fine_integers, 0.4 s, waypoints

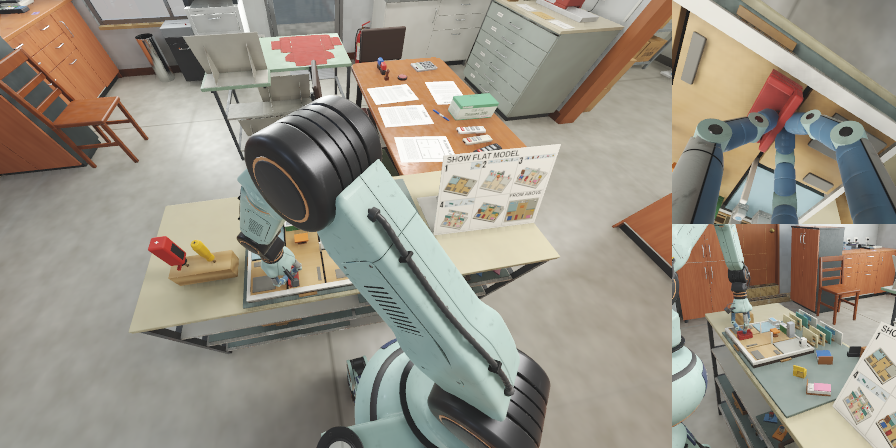R 340 305 70, 0 -8 -100, -3 100 -8, 4, tips 0 -14 147, 7 5 145, -6 4 146. Base. Camera 39 198 774, 55 -9 -83, -17 -99 0
33989,30536,6952,423,-31360,1193,410,0,-1412,14694,747,482,14458,-559,444,14554,0,0,0

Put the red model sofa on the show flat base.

33990,30537,6551,428,-31365,1189,877,0,-1762,14707,1066,648,14480,-865,615,14567,-5,-11,0
